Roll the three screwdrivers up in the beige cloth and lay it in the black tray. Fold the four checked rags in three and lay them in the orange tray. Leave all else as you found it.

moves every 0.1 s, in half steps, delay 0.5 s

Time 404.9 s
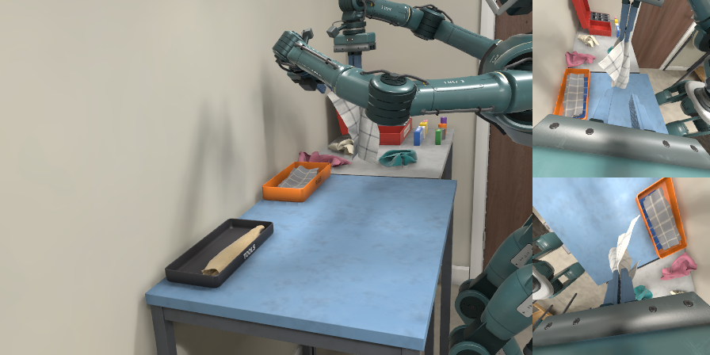C516 R561538624500600500420501560002e624503660 L539541588550555567580501440030e556535496

R503502500499460498500 L499494506495504504500
R501500502499460498500 L501494504495504504500
R501502502497462500500 L500496503495506504500
R500500500498464501500 L500498503497506503500
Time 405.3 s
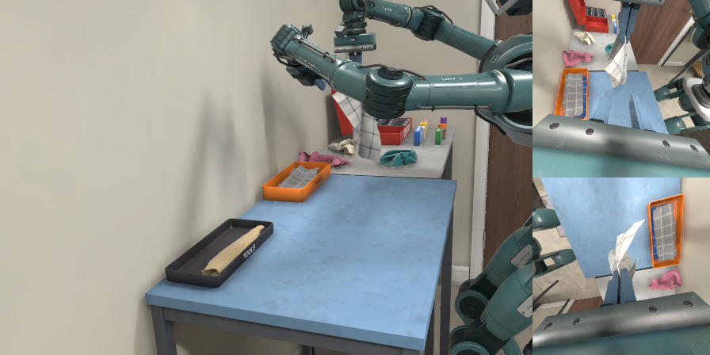C516 R562538624500600500406500535002e624504660 L539539590551559563577501436030e556532501

R500500500500476500500
hold
hold
R500500500
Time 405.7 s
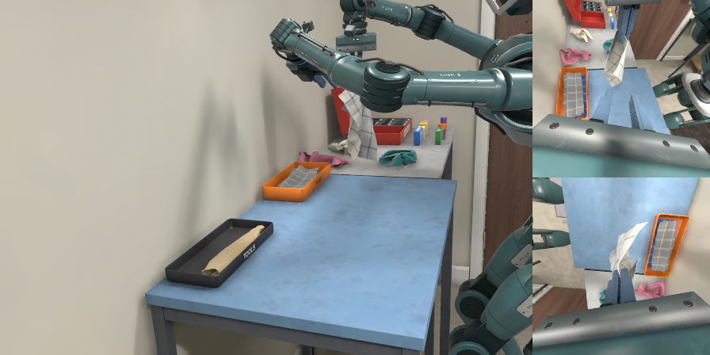C516 R562538624501600500400501505002e624503660 L540538591552562558575500433030e556530504

hold
hold
hold
hold
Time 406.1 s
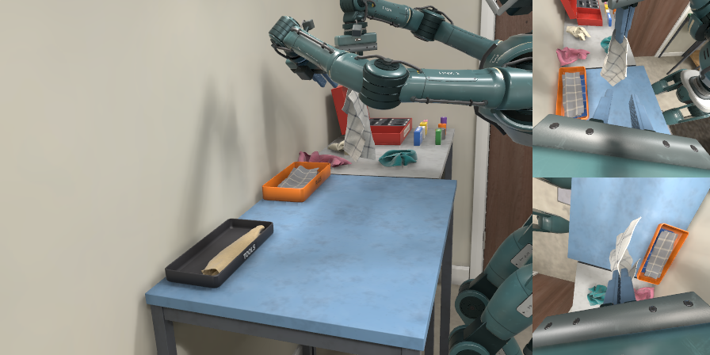C516 R562538624501600500401501488002e624504661 L540537591553564556573500431030e556529506

hold
hold
hold
hold
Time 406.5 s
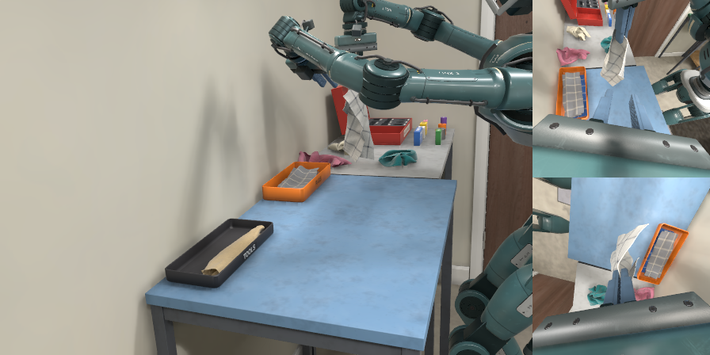C516 R562539624501600500401501488002e624504661 L540537591553564556573500431030e556529506

hold
hold
hold
hold
